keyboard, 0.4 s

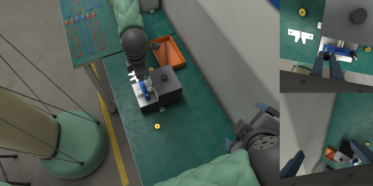R 223 507 159, 18 80 57, -58 56 -60, 110. L -64 688 440, 0 100 0, 32 0 -95, 15. Base. Camera 836, -8 88 46, 100 10 0

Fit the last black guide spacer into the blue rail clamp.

L> f10 s1 x15
